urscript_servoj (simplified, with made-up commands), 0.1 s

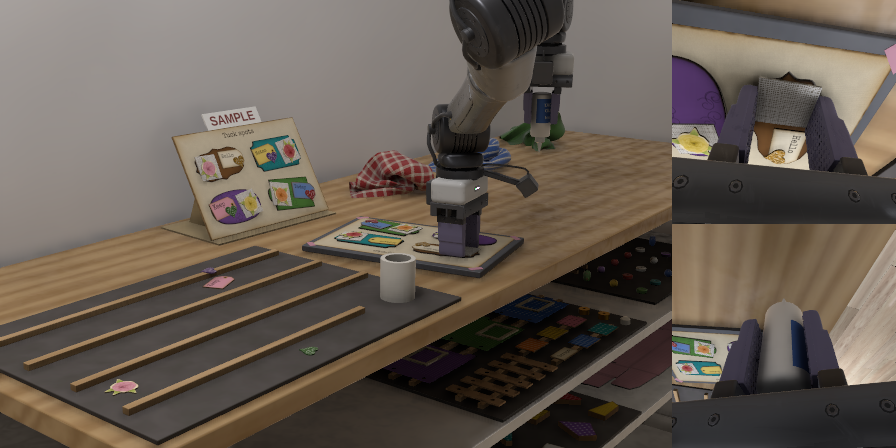R joints 17 71 -112 130 -5 -59 -13, 24 -320 184, 0 0 -100, -92 -39 0, 31. L joints -33 -8 -41 81 -29 -62 53, 24 -50 27, -2 0 -100, -10 100 0, 41. Torso joints 741. Base. Camera -656 1204 441, 57 -78 -26, -81 -59 0
right: servoj([0.2904, 1.2376, -1.9577, 2.2774, -0.0889, -1.0273, -0.2320])
right: rq_move(171)
left: servoj([-0.5829, -0.1323, -0.7069, 1.4099, -0.5056, -1.0885, 0.9298])
left: rq_move(143)
set_torso([0.741])
set_base([0.000, 0.000, 0.0000])

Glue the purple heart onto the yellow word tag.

right: servoj([0.2907, 1.2384, -1.9577, 2.2783, -0.0887, -1.0275, -0.2324])
right: rq_move(179)
left: servoj([-0.5814, -0.1327, -0.7065, 1.4062, -0.5054, -1.0862, 0.9307])
left: rq_move(124)
set_base([0.000, 0.000, -0.0001])
